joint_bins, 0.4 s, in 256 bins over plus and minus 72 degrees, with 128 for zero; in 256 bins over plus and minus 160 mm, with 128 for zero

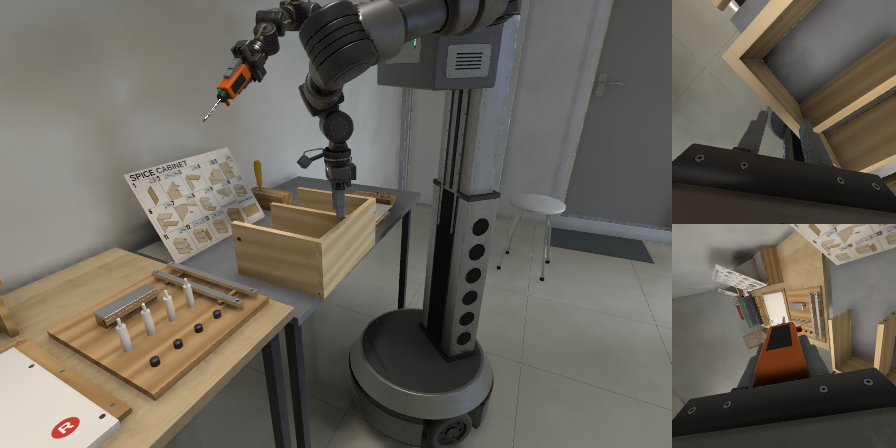R joints 104 52 -110 122 -26 -18 17, 580 -161 1243, 58 58 -57, -40 -40 -82, 42. L joints 77 21 -114 118 -70 -23 -2, 366 155 944, -1 0 -100, -12 -99 0, 45. Torso joints 917. Base. Camera 604 980 1279, -24 -88 -40, -96 28 -3

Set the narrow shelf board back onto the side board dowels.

128 128 128 128 128 128 128 74 127 101 126 102 132 137 78 104 127 128 128 128
